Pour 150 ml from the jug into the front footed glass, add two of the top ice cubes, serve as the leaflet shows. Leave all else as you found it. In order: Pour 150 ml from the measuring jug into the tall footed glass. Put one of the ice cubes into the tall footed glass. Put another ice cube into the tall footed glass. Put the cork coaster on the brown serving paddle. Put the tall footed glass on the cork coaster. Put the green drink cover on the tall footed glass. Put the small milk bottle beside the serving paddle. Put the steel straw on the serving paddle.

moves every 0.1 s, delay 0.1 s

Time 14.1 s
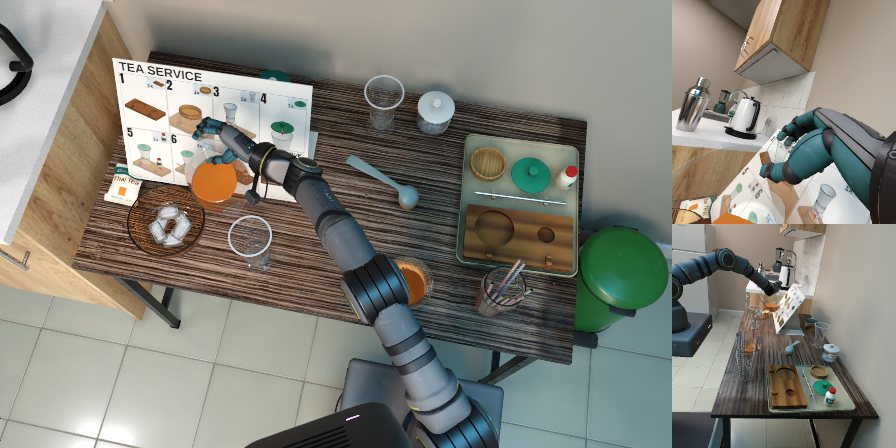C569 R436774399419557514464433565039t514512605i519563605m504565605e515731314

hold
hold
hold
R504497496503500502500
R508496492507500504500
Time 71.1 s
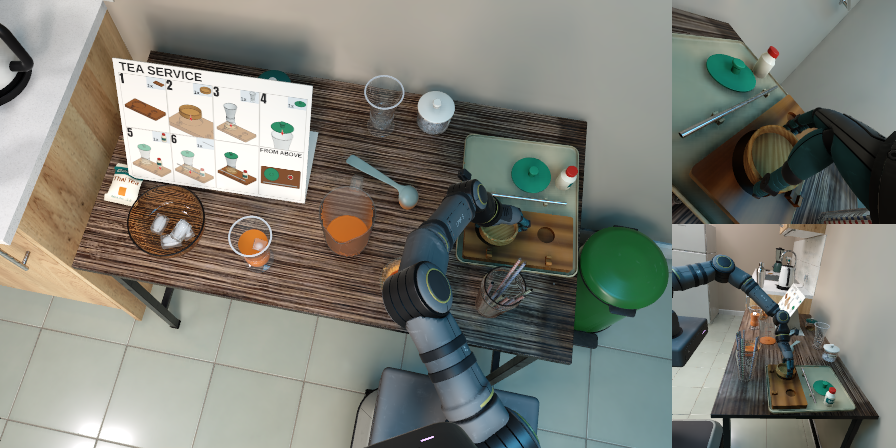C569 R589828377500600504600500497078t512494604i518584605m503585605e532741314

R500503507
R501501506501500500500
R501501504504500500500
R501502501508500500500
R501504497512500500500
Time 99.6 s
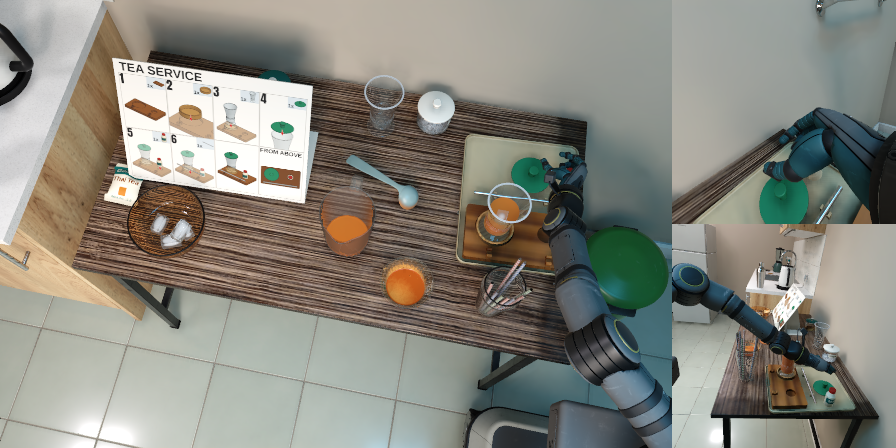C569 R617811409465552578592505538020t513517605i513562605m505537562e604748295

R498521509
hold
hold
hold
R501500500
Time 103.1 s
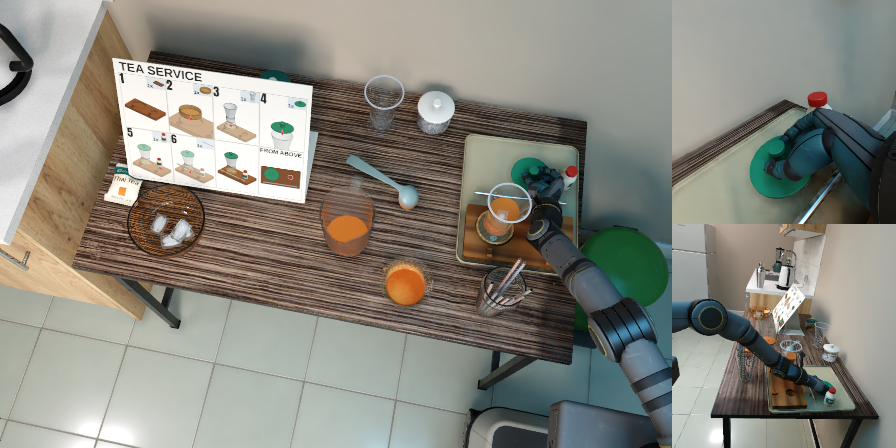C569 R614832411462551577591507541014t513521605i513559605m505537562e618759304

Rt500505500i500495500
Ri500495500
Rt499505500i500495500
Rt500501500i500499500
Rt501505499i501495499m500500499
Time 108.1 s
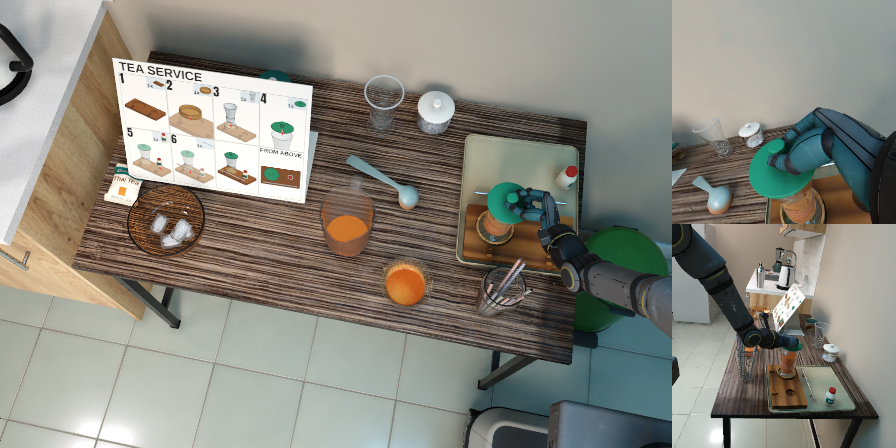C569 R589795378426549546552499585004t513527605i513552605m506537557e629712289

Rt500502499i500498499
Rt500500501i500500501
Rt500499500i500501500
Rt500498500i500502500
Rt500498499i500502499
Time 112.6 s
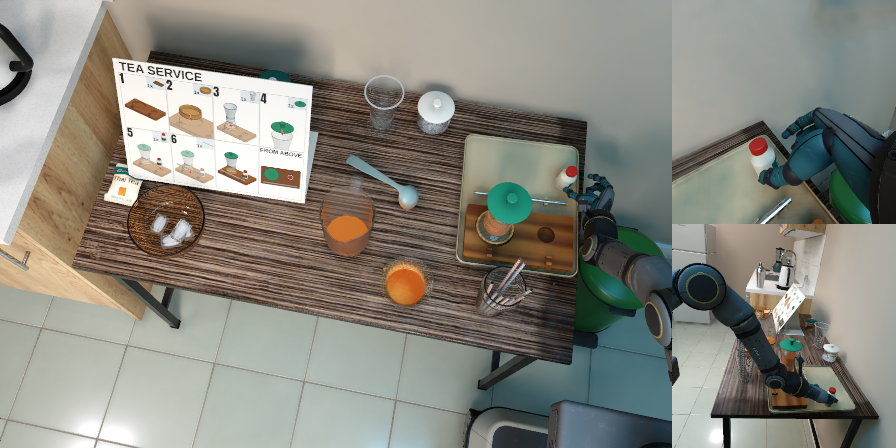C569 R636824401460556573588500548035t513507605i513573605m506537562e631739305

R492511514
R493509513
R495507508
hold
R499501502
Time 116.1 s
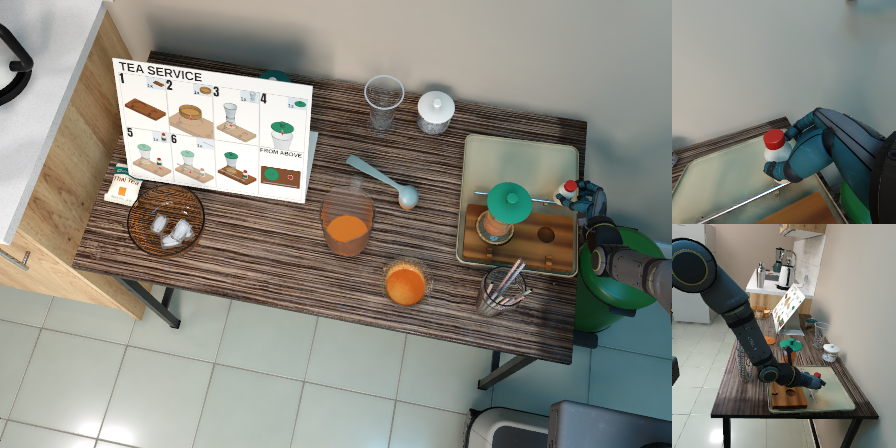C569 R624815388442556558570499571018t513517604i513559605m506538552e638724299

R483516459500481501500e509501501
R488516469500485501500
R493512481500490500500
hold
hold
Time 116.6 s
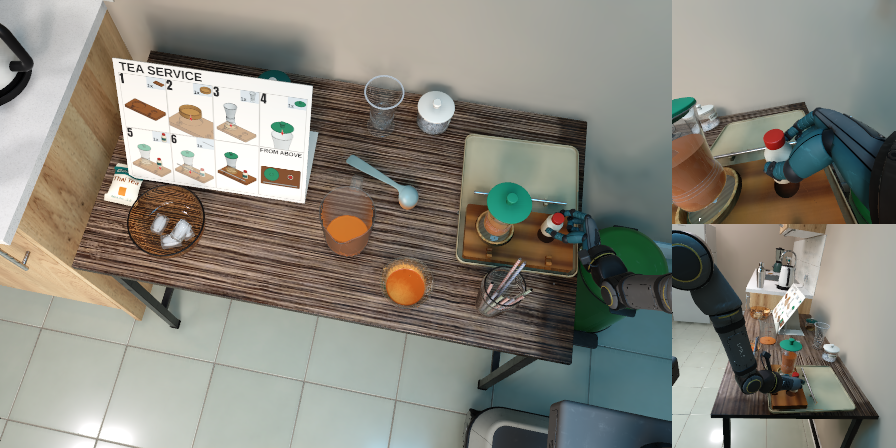C569 R618820374430556545553499585018t513517604i513559605m506538552e641724300

hold
hold
hold
hold
R501504500499500500500
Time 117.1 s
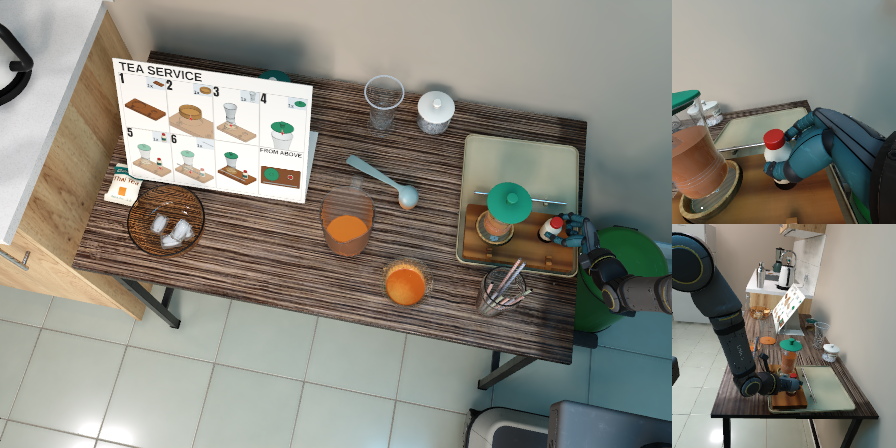C569 R618820373430556544552499585018t513517604i513559605m506538552e641725300

R502508501
R502511501498500500500
R502512501
R501512500
R501511500
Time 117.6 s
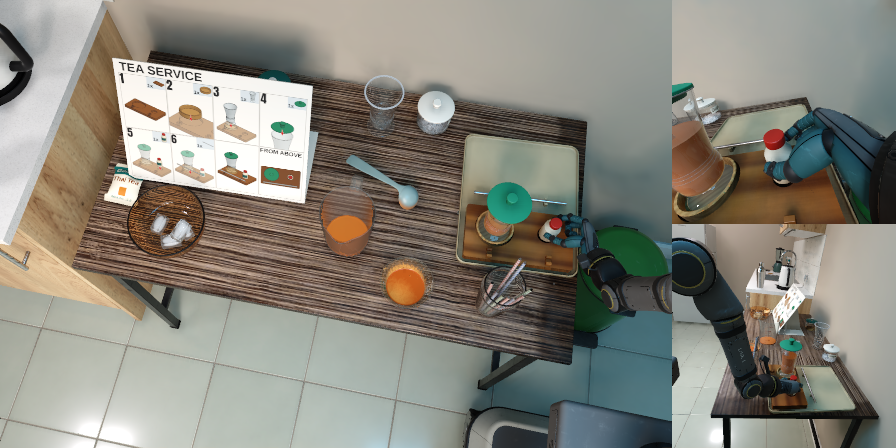C569 R618824374430557543552500585018t513517604i513559605m506538552e641727302

R500507500
hold
hold
hold
hold
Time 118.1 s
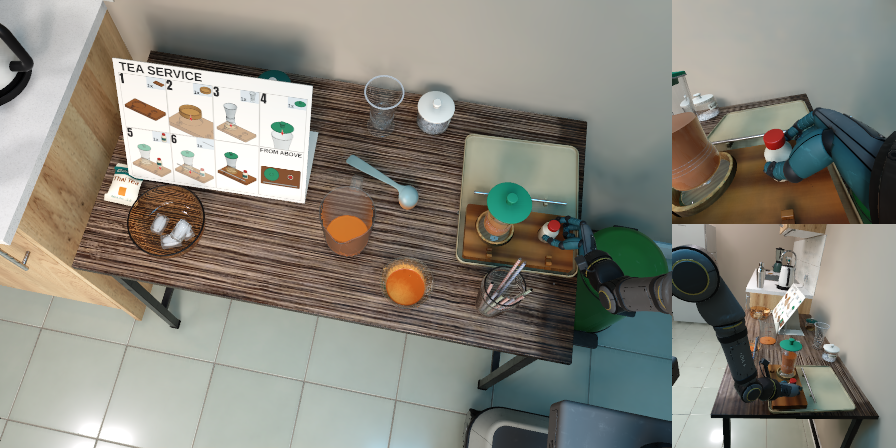C569 R618826374430557543552500585018t513517604i513559605m506538552e641729302

R501500500
Rt501508498i501491498
Rt499500500i500499500
Rt500499500i500501500
Rt500499500i500502500
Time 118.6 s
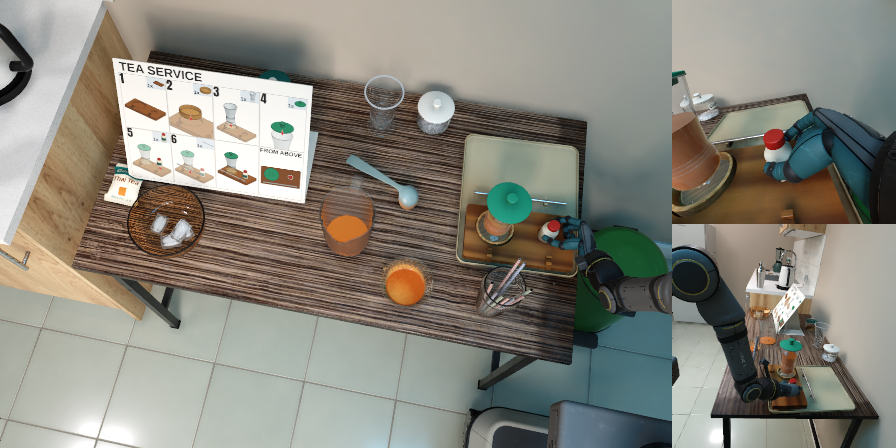C569 R618826374430557543552500585020t513516604i513560605m506538552e641729302

Rt500499500i500502500
Rt500498500i500503500
Rt500492500i500508500m500499504
Rt500493500m500498506
Rt500496500m500499507
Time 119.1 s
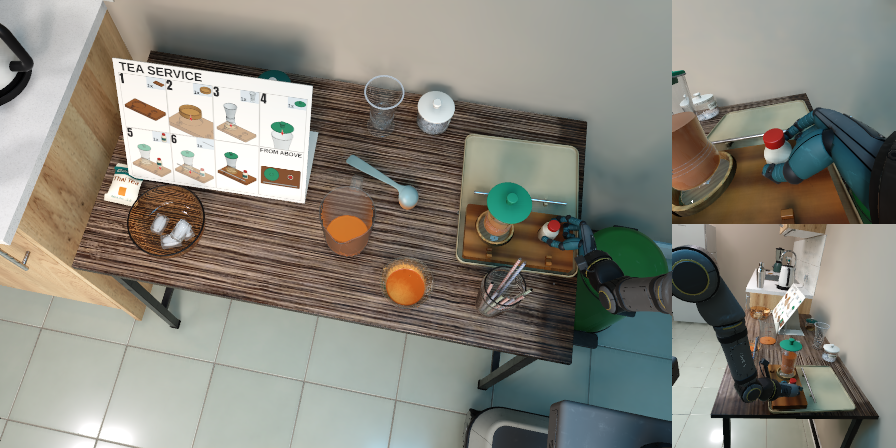C569 R618826374430557543552500585028t513511604i513566605m506537554e641729302

Rm500500505
Rm500500504
hold
hold
R508494495
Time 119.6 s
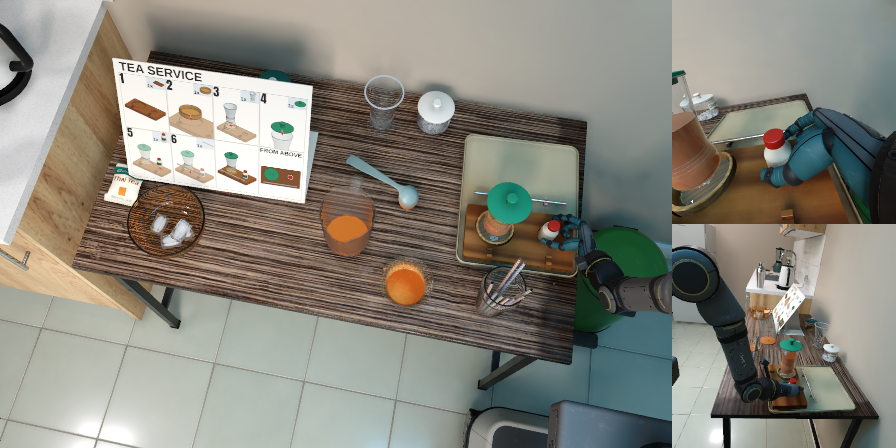C569 R618826374430557543552500585031t513509604i513569605m506536562e641729302

R516488492t500503500i500497500m500500501
R526479490499499500500t500509500i500492500
R531475494498496501500t500512500i500488500
R528478511495491502500t500511500i500488500
R519486530491485503500t500501500i500498500
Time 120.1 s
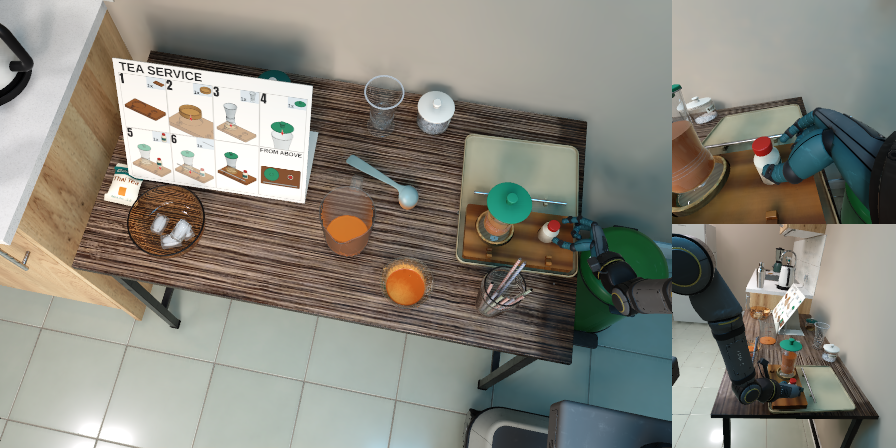C569 R625821371429557541551501586018t513517604i513560606m506536562e647723299

R504499549489481502500t501506499i501493499m500500499e524523510
R492512559488479501500t500502500i500497500m500501500e515544519
R482523559490479500500t500504500e500559524
R477529552491481500500t500501500i500498500e490569524
R477529538493485500500t500508498i501491497m500500498
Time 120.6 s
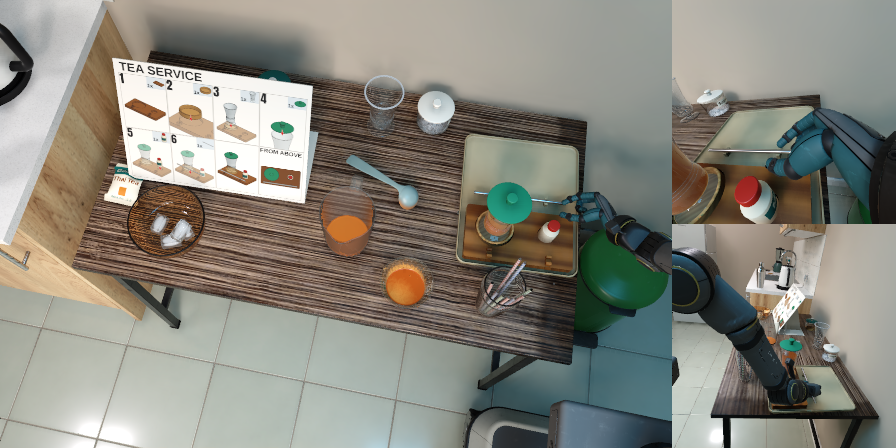C569 R624822388420558514528514595010t513523604i513554605m506537562e651738305

R480525525494488500500t500501500i500499500m499500500
R485517513i499503501
Rm500500501
R496504502
Ri500501500
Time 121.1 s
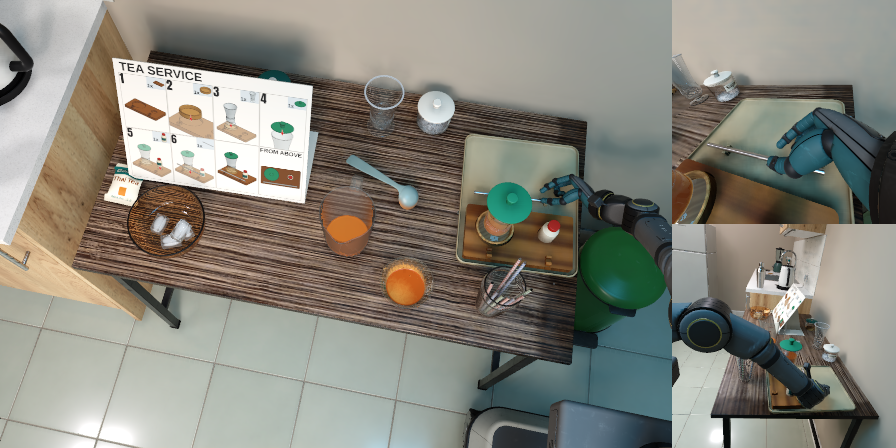C569 R618830396419559500515520597008t513524604i513554606m505537562e648752308

hold
hold
hold
hold
hold
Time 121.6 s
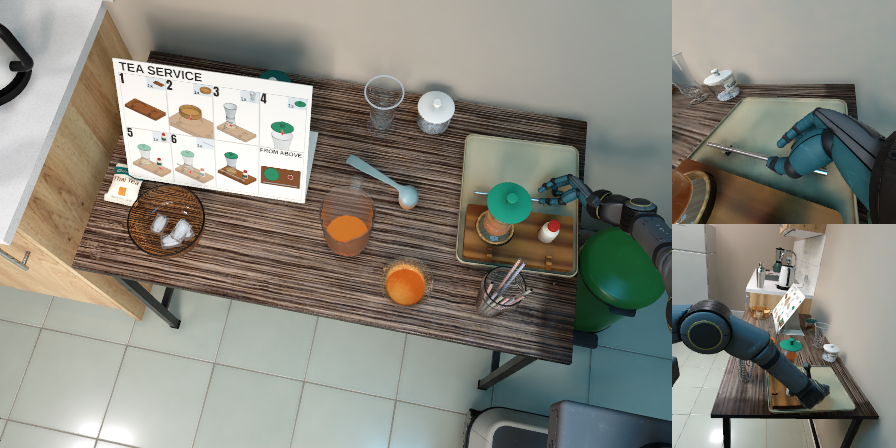C569 R618830396419559500515520597009t513524604i513554606m505537562e647752308

R500500499
hold
hold
hold
R495503499
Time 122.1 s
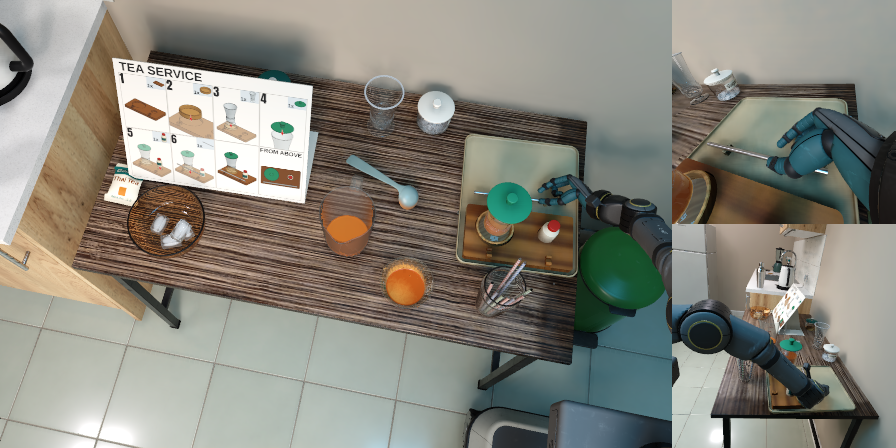C569 R617830396419559500515520597009t513524604i513554606m505537562e647752308

R490507499
R485510499
R484511499500501500500
R485510499
R486510499
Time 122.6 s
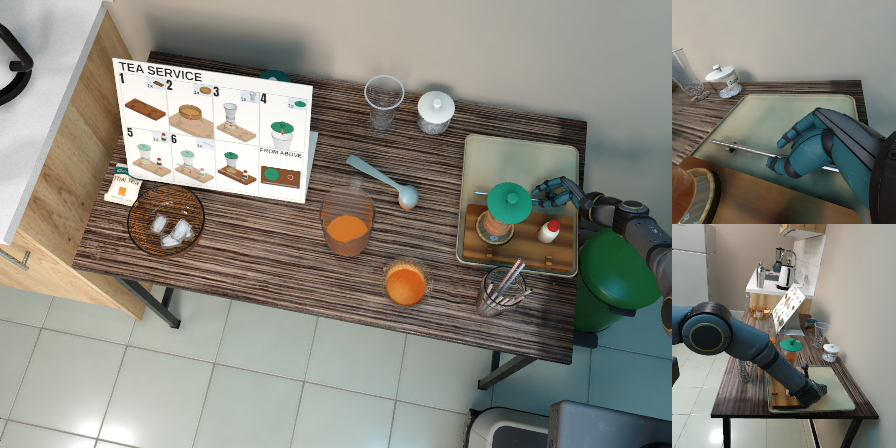C569 R613833396419559500515520597009t513524604i513554606m505537562e645754308

R490507499
hold
hold
Rt500502500i500496500
Rt500505500i501494500
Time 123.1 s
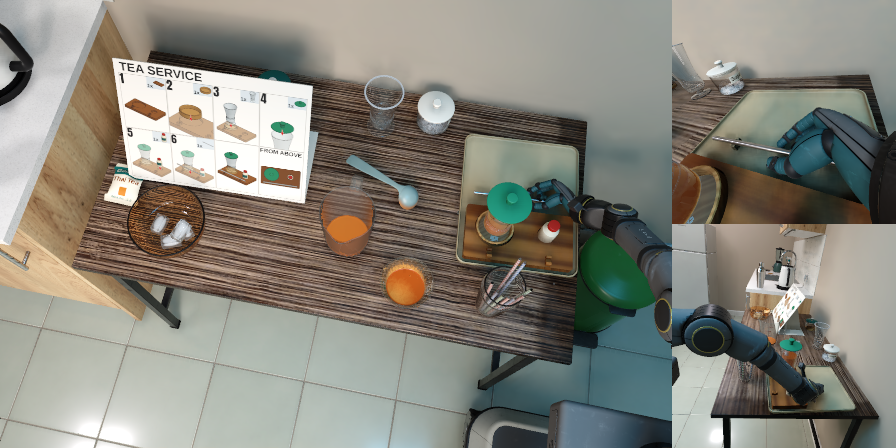C569 R610835396419559501516520597009t513524604i513554606m506537562e644755308

hold
Rt500504500i501494500
Rt500504500i500499499
Rt500504500i500499499
Rt500504500
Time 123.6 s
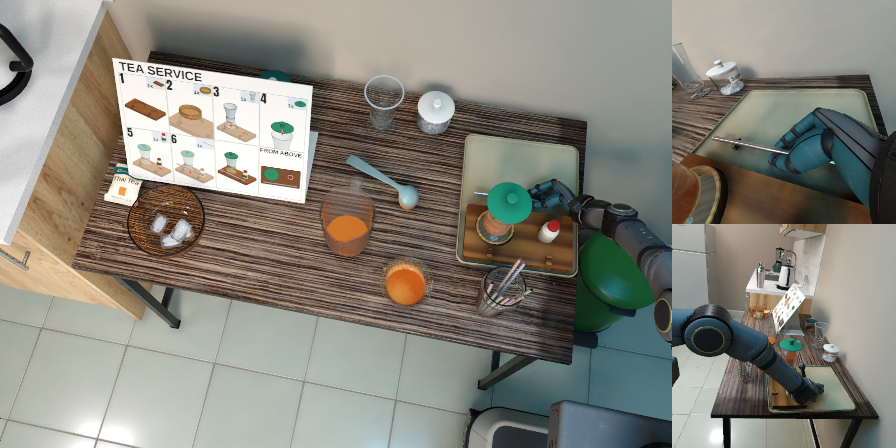C569 R610835396419559501516520597001t513530604i513550606m506537562e644755308

Rt500504500
Rt500502500
Rt500503499i501495499
Rt500504498i501493498m500500497
Rt500505498i501493498
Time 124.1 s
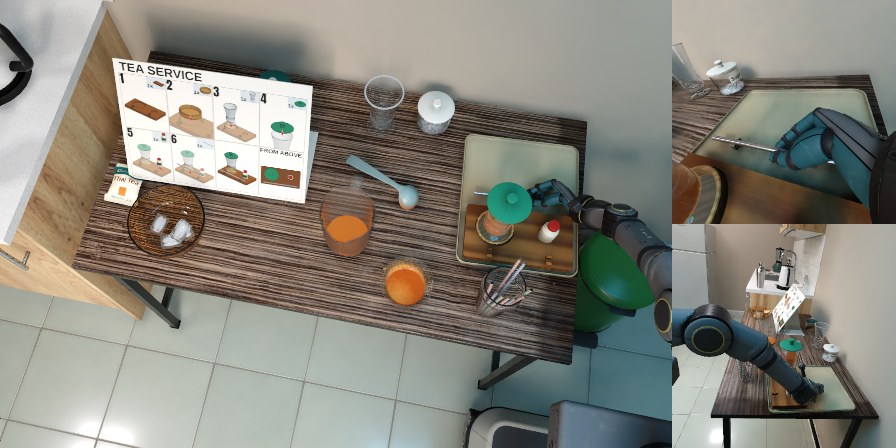C569 R610835396419559501516520597000t513532605i514550606m506537562e644755308

hold
Rm500500497
Rt500503499i500495499
hold
hold
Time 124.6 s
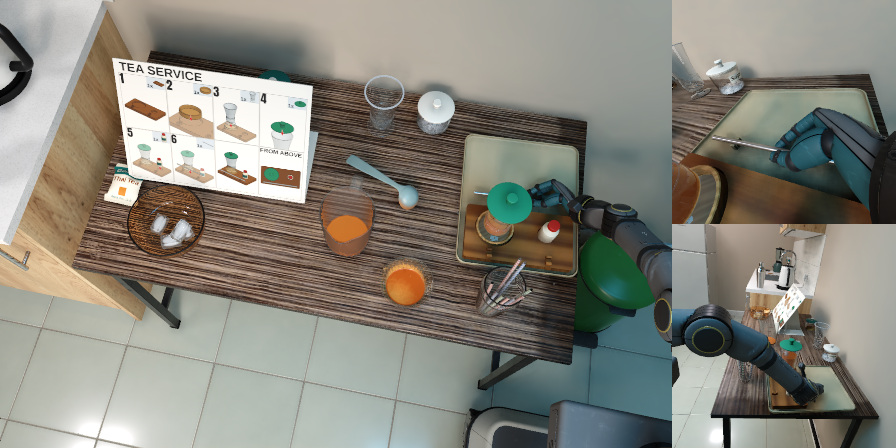C569 R610836396419559501516520597000t513533604i513549606m506537557e644756308

R500491500
R500481500
R498468500
R497458500
R494447499
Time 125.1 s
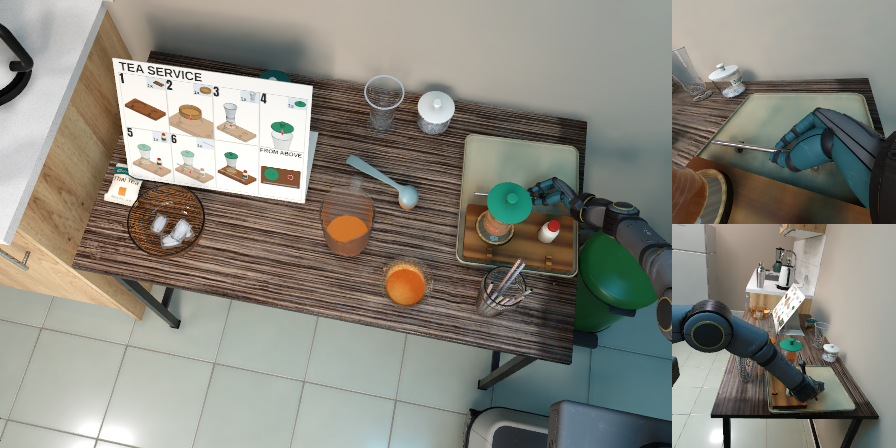C569 R610830396419559501516520597000t513532604i513549606m506537557e644749308

R491438498500501500500
R489431496
R488428492
R487429484501501500500
R485431475
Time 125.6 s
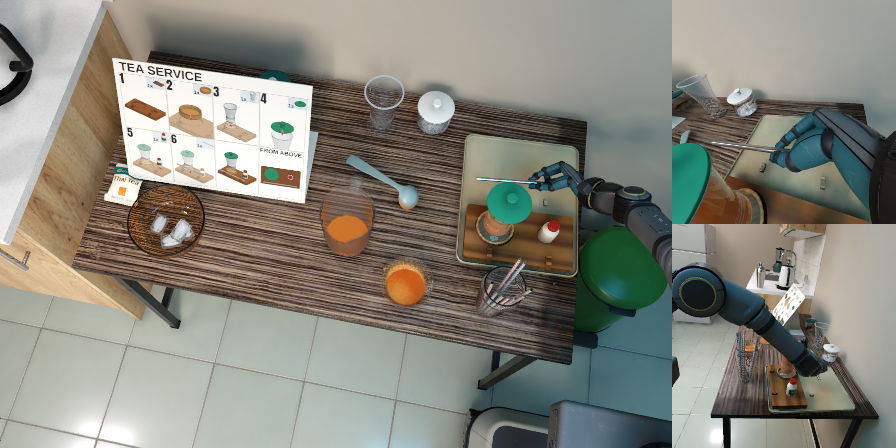C569 R606807395419559502517520596000t513532604i513549606m506537557e641729302

R485439463502501500500t500505499i501495498
R485449451502501500500i501494498
R487467440503500499500t500506498
R490485432504500499500t501506498m500500499
R495507431505499499500
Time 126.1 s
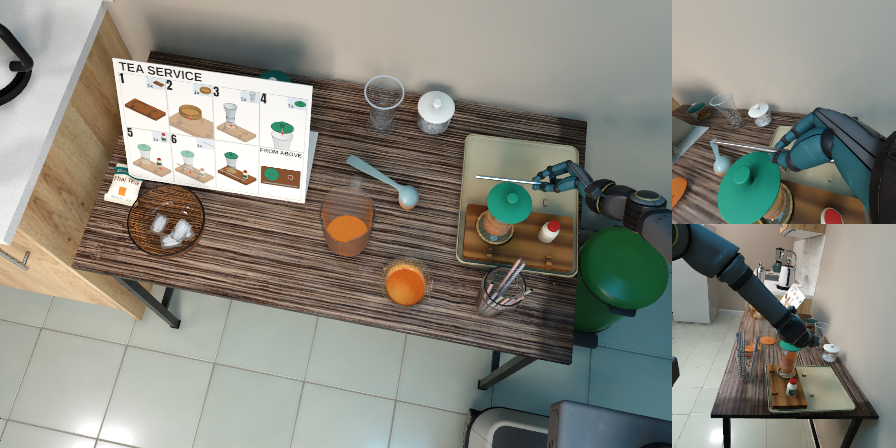C569 R600787380420559506519517597000t512532604i513549605m506537557e640708287

R499526435505499499500
R504545447506498499500
R507558461507498498500
R510567477507498498500t501504499i501496499
R511570490507498498500m500500501
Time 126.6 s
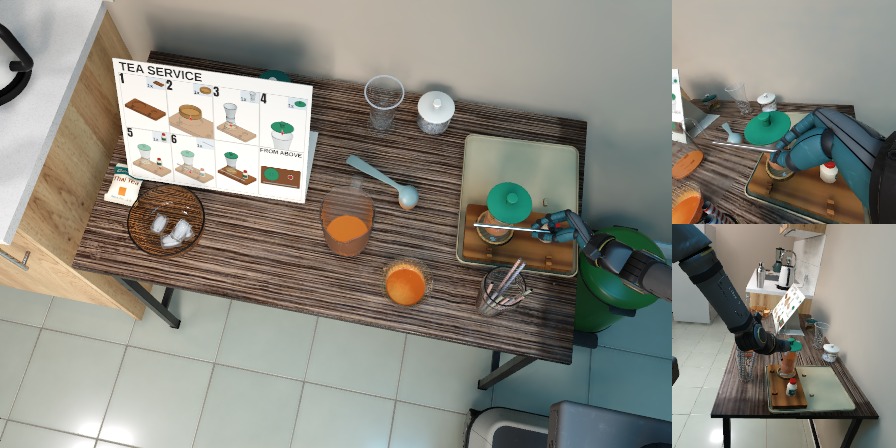C569 R600799359420560509517509598000t513532604i513549605m506537556e639707286

R511568499506498499500t501505498i501495498
R510563505505498499500t501506498
R508551506504499499500m500500499
R506539505503500499500
R504524503502500500500
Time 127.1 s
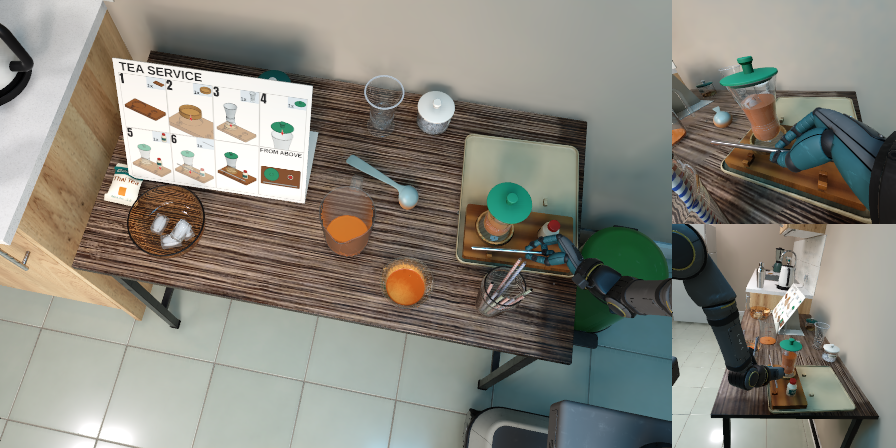C569 R603823359421560511515502599000t513532604i514549605m506537556e639724300

Rt501505499
Rt501504499i500496499m500500501
hold
hold
hold
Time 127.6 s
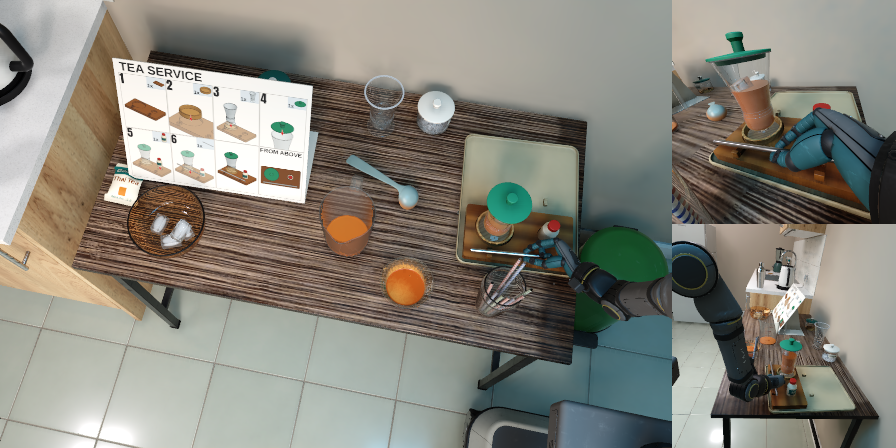C569 R604827359421560512515500599000t513532604i513549605m506537556e639727302

hold
R501501500501501502500
R502503500501502504500
R502507500501502505500
R502510499501502505500e500514506
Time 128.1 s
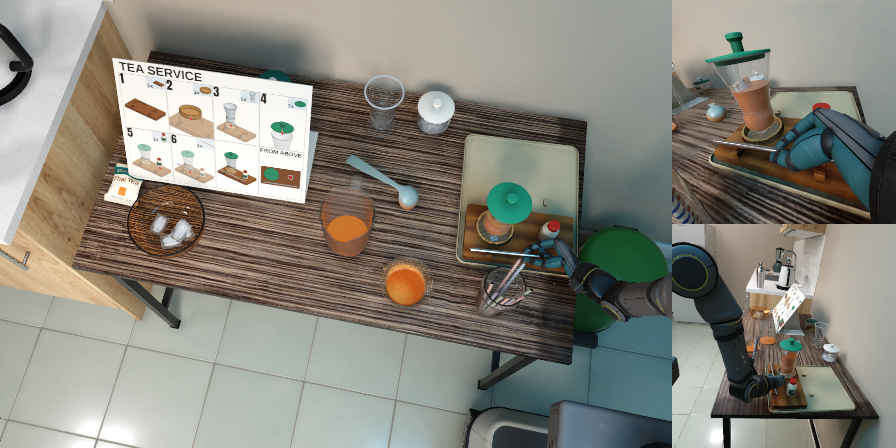C569 R604827359420558513516500599000t513532604i513549605m506537557e640729302

R501511500
R501512499
hold
hold
hold
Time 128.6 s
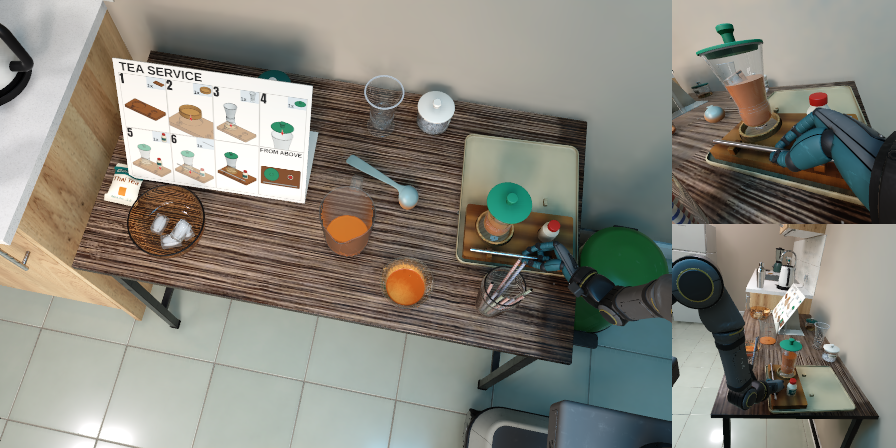C569 R604831359418555515517500598000t513532604i513549605m506537557e640733304

hold
Rt500503499i500497499
Rt500501500i500499500
Rt500499500i500501500
Rt500498500i500501500
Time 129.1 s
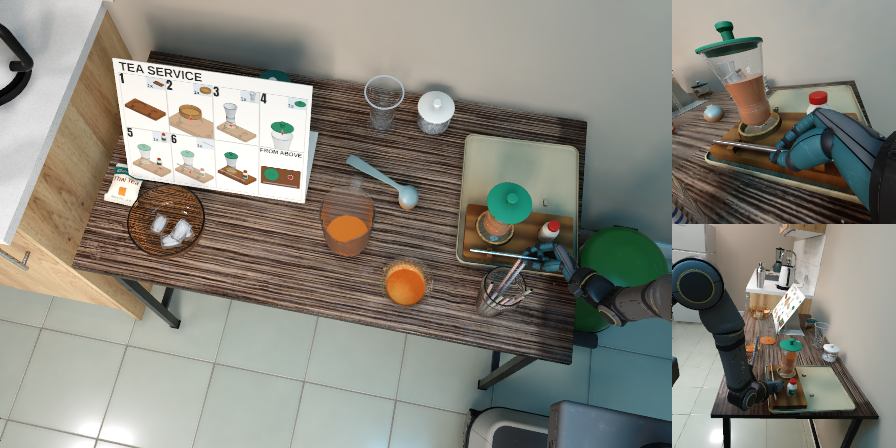C569 R604831359418555515517500598000t513532605i513550606m506537556e640733304

Rt500498500i500502500
Rt500497500i499503500
Rt500494500i499505500m500500501
Ri500503500m500499503
Rt500496500m500499504
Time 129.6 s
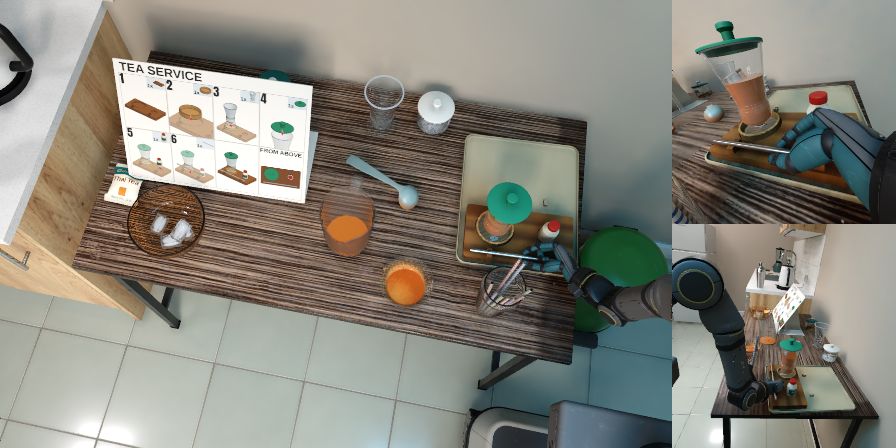C569 R604831359418555515517500598005t513527605i513554606m506537557e640733304

Rm499499505
Rt500499500m499500505
Rm499500505
R500502500m500501505
Rm500502505
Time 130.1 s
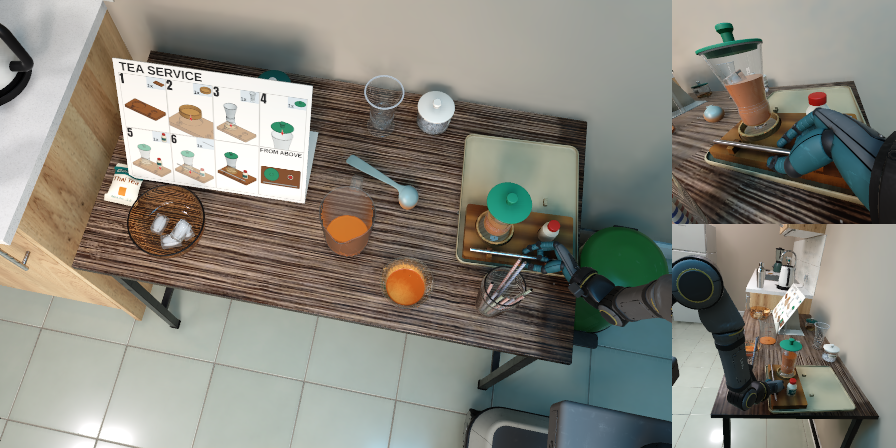C569 R604831359418556515517499598008t513525604i513555606m505536561e640733304

Rm500502505
hold
hold
R500495501
R502486500
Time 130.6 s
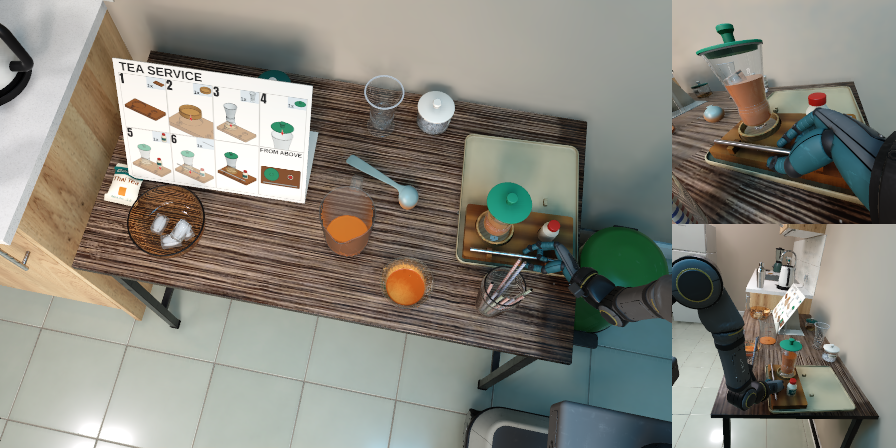C569 R604831359418556515517499598008t513524604i513555606m505536563e640732304

R508473500
R516462499t500498500i500502500m500500499
R524452499t500492500i500507500m500500498
R529447501t500487500i500513500
R531445503t500483500i499517500m500500498
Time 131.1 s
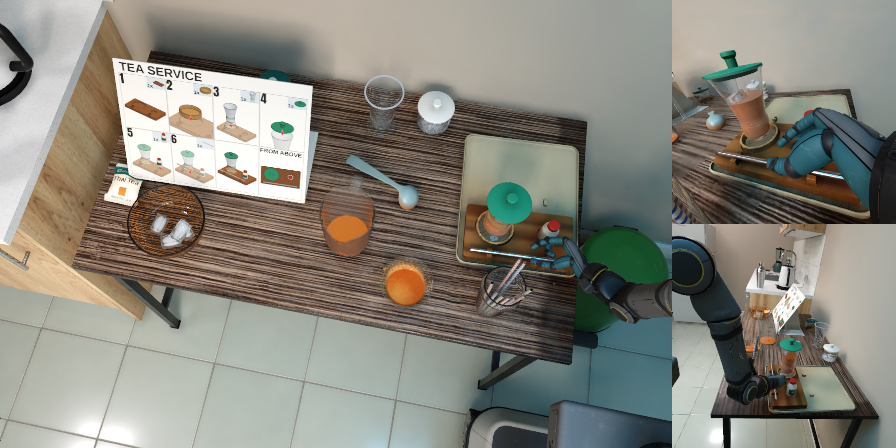C569 R609820359418555515518500598015t513520605i513559606m505537565e643721298

R531447505t500481500i499518500e510464473
R526456505t500485500i500514500m500499498
R520466504m500499499
R513479503
R507488501
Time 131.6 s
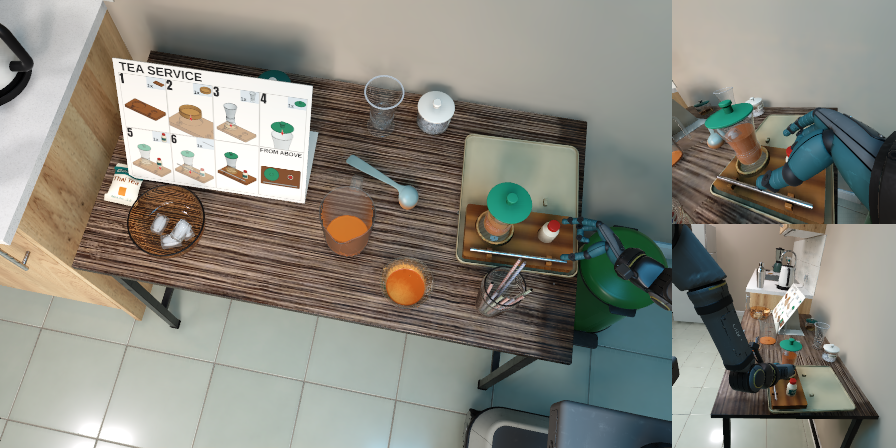C569 R619802360418556515518500598047t512499605i513580606m505537562e646710289

hold
hold
hold
hold
hold
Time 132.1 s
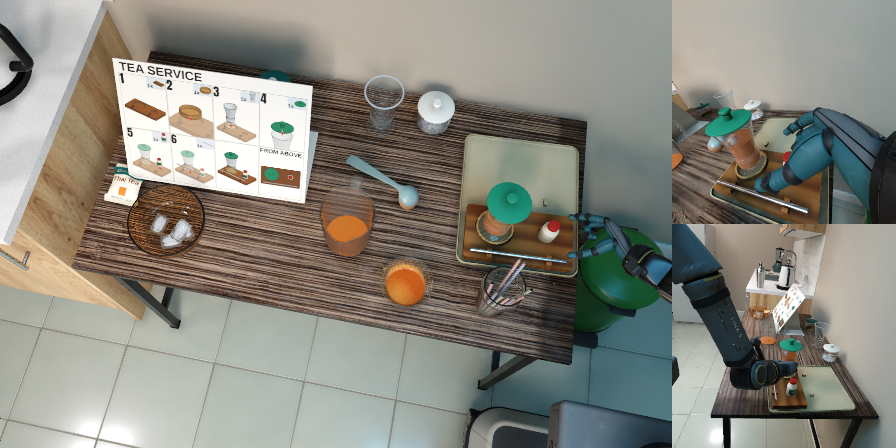C569 R620800360418555515517500598048t513498605i513580606m505536562e646710289

hold
hold
hold
hold
hold
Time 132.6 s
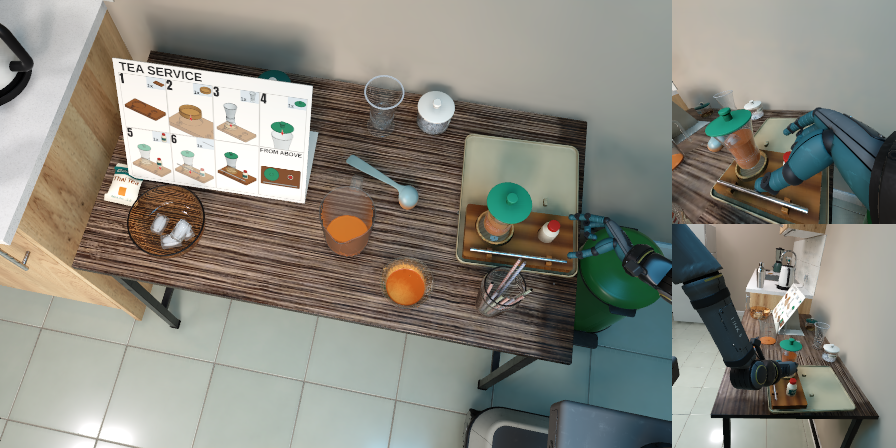C569 R620800360418555515517500598048t513498605i513580606m505536562e646710289

hold
hold
hold
hold
hold
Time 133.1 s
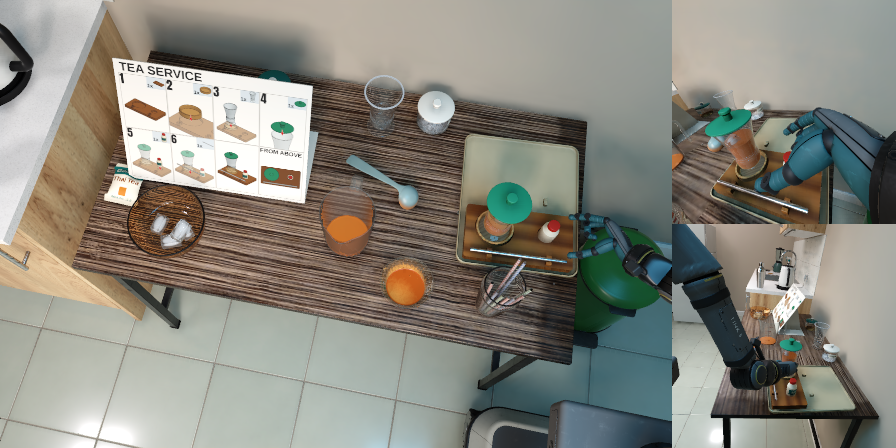C569 R620800360418555515517500598048t513498605i513580606m505536562e646710289

hold
hold
hold
hold
hold
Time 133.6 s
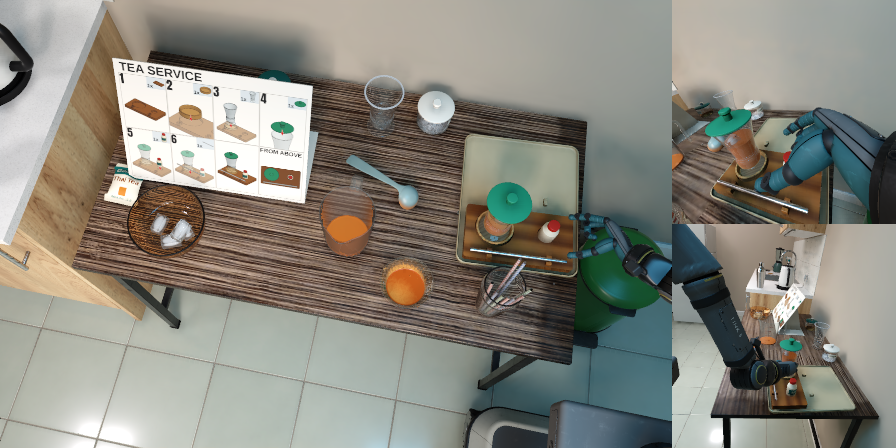C569 R620800360418555515517500598048t513498605i513580606m505536562e646710289

done
